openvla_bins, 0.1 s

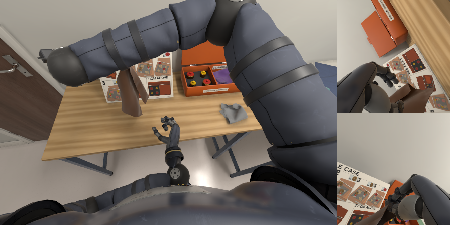R -147 -174 455, 14 9 99, 26 -97 5, 0, tips 15 42 125, 25 48 125, 6 50 125, -10 43 56, -22 42 50. L -40 53 568, -73 -47 50, -67 63 -39, 37, tips 15 -21 124, 24 -72 126, 6 -73 125, -10 -40 66, -21 -39 60. Base. Head -8 58. Camera 1525, 0 -53 -85

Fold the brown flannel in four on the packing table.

128 128 128 128 128 128 1 128 128 128 128 128 128 128 128 128 128 128 128 128 128 128 128 128 128 128 128 128 98 128 128 128 128 128 128 128 128 128 128 128 128 128 128 128 128 128 128 128 128
